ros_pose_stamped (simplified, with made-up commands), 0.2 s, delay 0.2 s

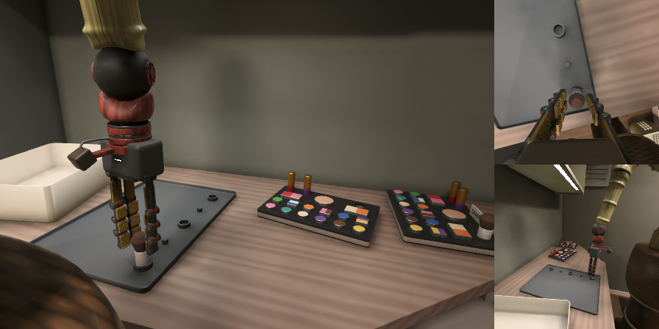R 432 145 64, 0 1 -100, -14 -99 -1, 43. Base. Camera 80 -189 350, 89 34 -31, 37 -93 2
pose: {position: {x: 0.4316, y: 0.1454, z: 0.0640}, orientation: {x: -0.997, y: 0.071, z: 0.001, w: 0.003}}
gripper: {position: 0.0432}
base: {forward: 0.0000, left: 0.0000, turn_left: 0.000}

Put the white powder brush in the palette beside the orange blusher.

pose: {position: {x: 0.4315, y: 0.1455, z: 0.0641}, orientation: {x: -0.997, y: 0.071, z: 0.001, w: 0.003}}
gripper: {position: 0.0231}
base: {forward: 0.0000, left: -0.0001, turn_left: 0.000}
